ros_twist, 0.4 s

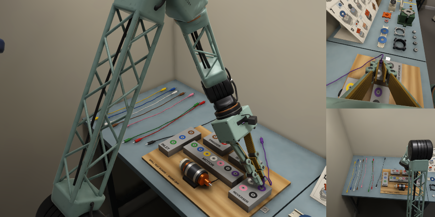R -105 -595 84, -55 -7 -83, -9 100 -2, 11. Camera -551 133 897, 67 -51 -55, -62 -78 -4

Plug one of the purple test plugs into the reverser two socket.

twist: {linear: {x: 0.001, y: 0.000, z: -0.038}, angular: {x: 0.00, y: 0.00, z: 0.00}}
gripper: {position: 0.000}
